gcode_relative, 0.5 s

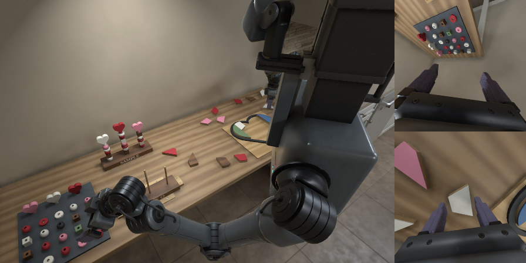R 84 -859 36, 0 1 -100, -10 99 1, 62. L 578 332 298, 70 11 -71, -27 95 -12, 94. Base. Camera 178 566 903, 22 -74 -64, -96 -28 -1

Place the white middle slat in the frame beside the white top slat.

T1 G91 G1 X0.1 Y0.9 Z-6.9 A0.0 B0.0 C0.2 S40.7
